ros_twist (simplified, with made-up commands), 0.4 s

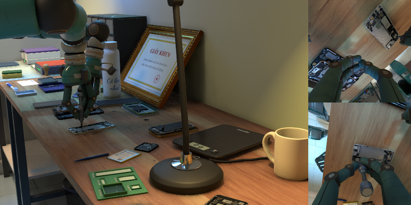R 503 -81 60, 1 0 -100, 94 35 0, 4, tips 0 -9 145, 12 9 146, -12 13 146. L 562 48 56, -29 -12 -95, -70 -65 29, 0, tips 0 6 145, 12 -4 146, -12 -3 146. Base. Camera 172 -1256 391, 43 87 -25, 90 -45 -2

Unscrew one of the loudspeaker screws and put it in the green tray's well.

right_twist: {linear: {x: 0.000, y: 0.001, z: -0.009}, angular: {x: 0.00, y: 0.00, z: 0.00}}
right_gripper: {position: 0.000}
right_thumb: {thumb_x: 0.000, thumb_y: 0.000, thumb_z: 0.000}
right_index: {index_x: 0.000, index_y: 0.000, index_z: 0.000}
right_middle: {middle_x: 0.000, middle_y: 0.000, middle_z: 0.000}
left_twist: {linear: {x: 0.000, y: 0.000, z: 0.000}, angular: {x: 0.00, y: 0.00, z: 0.00}}
left_gripper: {position: 0.000}
left_thumb: {thumb_x: 0.000, thumb_y: 0.000, thumb_z: 0.000}
left_index: {index_x: 0.000, index_y: 0.000, index_z: 0.000}
left_middle: {middle_x: 0.000, middle_y: 0.000, middle_z: 0.000}
cmd_vel: {linear: {x: 0.000, y: 0.000}, angular: {z: 0.000}}
